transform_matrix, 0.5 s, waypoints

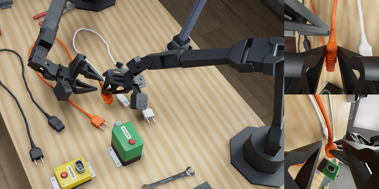R 356 -9 80, -71 52 -48, -50 11 86, 40. L 347 29 72, 44 -39 -81, -82 18 -54, 19. Camera 805 623 1039, -44 -43 -79, -77 63 10
right matrix: -0.500 -0.497 -0.709 0.356 -0.847 0.111 0.520 -0.009 -0.180 0.861 -0.476 0.080; gripper: 0.040
left matrix: -0.357 -0.824 0.439 0.347 -0.902 0.182 -0.392 0.029 0.243 -0.536 -0.808 0.072; gripper: 0.019

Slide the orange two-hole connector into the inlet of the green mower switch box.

right matrix: -0.496 -0.503 -0.708 0.382 -0.848 0.106 0.519 -0.060 -0.186 0.858 -0.479 0.113
left matrix: -0.285 -0.922 0.262 0.361 -0.926 0.194 -0.323 0.058 0.247 -0.335 -0.909 0.069; gripper: 0.015
